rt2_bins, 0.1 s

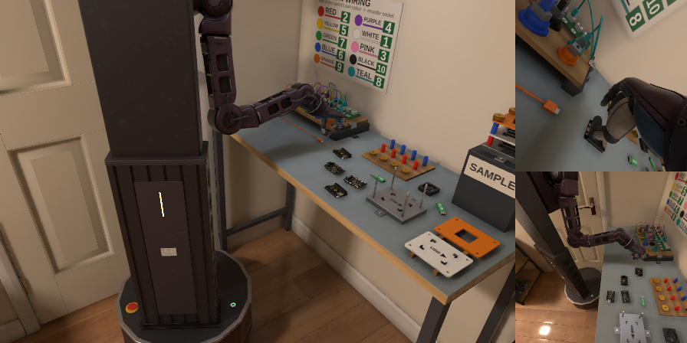R 126 -544 852, -13 -24 -96, 36 -92 18, 11, tips 14 23 91, 15 56 91, 6 37 62, -8 33 56, -18 33 50. Base. Camera -1058 -228 1446, 85 -4 -53, -4 -100 1

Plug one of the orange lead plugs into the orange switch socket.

0 136 134 126 132 138 145 219 128 128 128 128 128 128 128 128 128 128 128 128 128 128 128 128 128 128
